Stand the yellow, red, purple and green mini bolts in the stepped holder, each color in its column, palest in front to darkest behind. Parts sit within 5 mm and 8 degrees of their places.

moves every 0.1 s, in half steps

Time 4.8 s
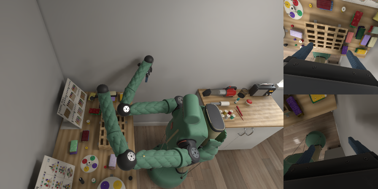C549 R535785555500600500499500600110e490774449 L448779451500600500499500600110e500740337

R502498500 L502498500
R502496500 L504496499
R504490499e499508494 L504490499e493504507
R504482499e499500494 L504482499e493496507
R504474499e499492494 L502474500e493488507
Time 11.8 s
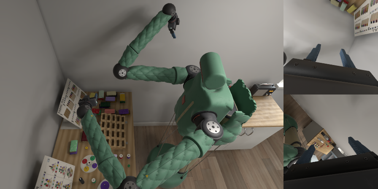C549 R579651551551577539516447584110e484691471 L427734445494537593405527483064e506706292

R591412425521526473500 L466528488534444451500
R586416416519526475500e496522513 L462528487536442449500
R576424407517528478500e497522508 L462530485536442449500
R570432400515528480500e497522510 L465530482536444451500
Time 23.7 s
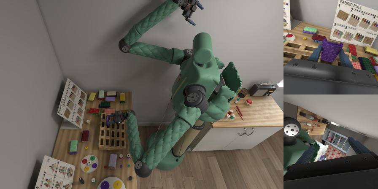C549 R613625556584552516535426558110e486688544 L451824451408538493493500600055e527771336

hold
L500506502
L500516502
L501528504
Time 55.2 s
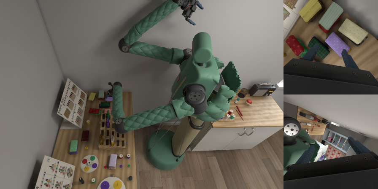C549 R613625557584552516535426558110e486687544 L445842535465593511582525551076e489764405

L450498562468544458500
L447496555469542460500
L447496547472538465500
L447498538475532471500
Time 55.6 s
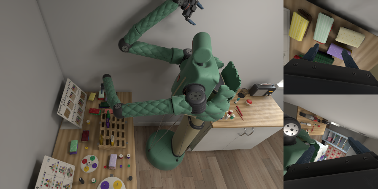C549 R613625557584552516535426558110e486687544 L433842546492600496597508522076e484756431

L444498533481526478500
L438502526489518486500
L440508517494510493500
L461512507
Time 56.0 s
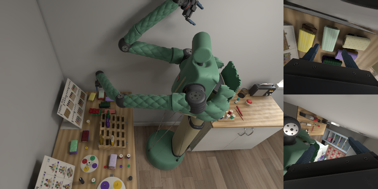C549 R613625557584552516535426558110e486687544 L421844552502599488599499510076e487754454

L484510500
L497506495
hold
hold
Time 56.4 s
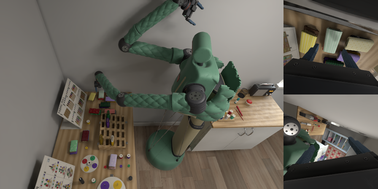C549 R613625557584552516535426558110e486687544 L419845552501599488600500510076e488754457

hold
L503510497
L503526495
L505538495e522520542
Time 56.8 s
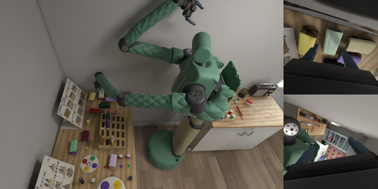C549 R613625557584552516535426558110e486687544 L419850552501599488599500510076e489756458

L505542495e523520546
L503538495
L503534495
L503520495
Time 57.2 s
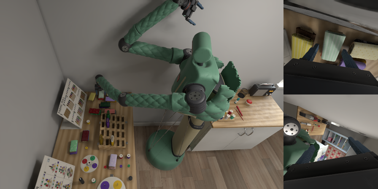C549 R613625557584552516535426558110e486687544 L419858551501599488599500510076e492759462

L505510497500498500460
L503500497500498500460
L504496499500500502460
L503496497500500502490
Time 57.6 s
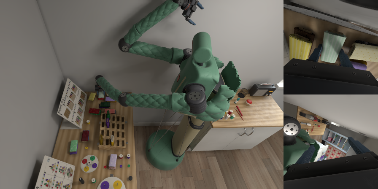C549 R613625557584552516535426558110e486687544 L420859551501599488599500511055e492760463

L503494497500500500490
L503490497500500500490
L507480496
L519462485
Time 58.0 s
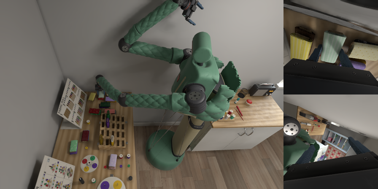C549 R613625557584552516535426558110e486687544 L420857551501599488599501511055e492760461

L535446474
L547442461505494505500
L555446459511488512500e475486395
L555454459517482521500
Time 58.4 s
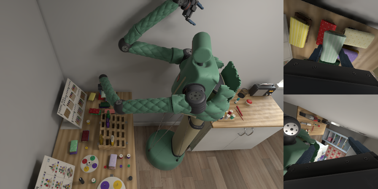C549 R613625557584552516535426558110e486687544 L430846544495600493598506516055e485756440

L553460462523476528500
L554464459528470533500
L558464455532466536500
L560464448535462539500
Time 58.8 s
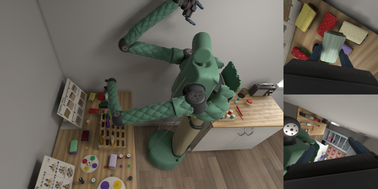C549 R613625557584552516535426558110e486687544 L440839535471595509589524540055e484756414

L565466441538460543500
L568470436539460545500
L567474432537460545500
L564480428537460547500
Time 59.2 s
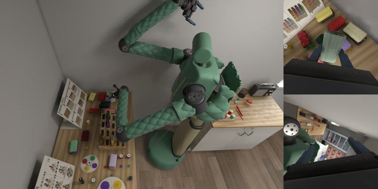C549 R613625557584552516535426558110e486687544 L454833522439577519563533570055e493766390

L564486427537458547500e571580425
L563490423537458547500e578582434
L561494417537456549500e582582443
L558500411537458549500e583580451
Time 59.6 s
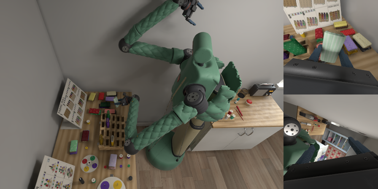C549 R613625557584552516535426558110e486688544 L466831506413548514529525592055e509783375

L559504407537458549500e585576457
L558508401537458549500e584568461
L557512397535460546500e578556464
L552520402523472532500e564532457
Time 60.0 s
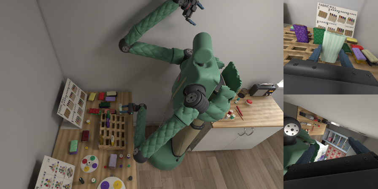C549 R613625556584552516535426558110e486688544 L477833485401516497497503600055e526796366

L547526414512484516500e551514452
L531524444504492507500e531502464
L518518471e515502484
L507508492
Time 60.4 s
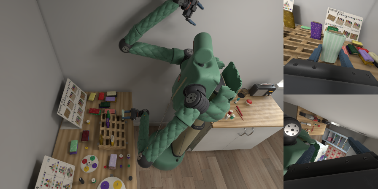C549 R613625556584552516535426558110e486688544 L483838475401512493493500600055e533798358

L502502500
hold
hold
hold
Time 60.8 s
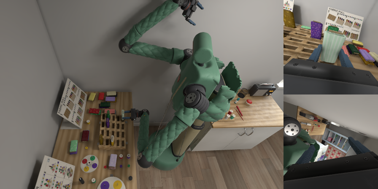C549 R613625557584552516535426558110e486688544 L483838475401512492492500600055e534798358

hold
hold
L503498503
hold
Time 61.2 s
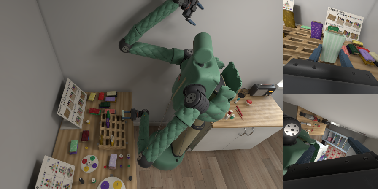C549 R613625556584552516535426558110e486688544 L483838475401512492492500600055e534798358

hold
hold
hold
L500506502
L501516504
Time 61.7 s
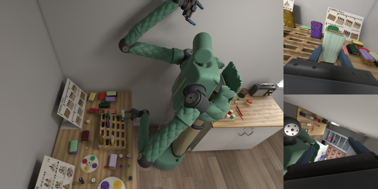C549 R613625556584552516535426558110e486688544 L483839475401512492492500600055e534798359

L503528503
L503534503500502498500
L502534502e500506508
L502530502e498504509
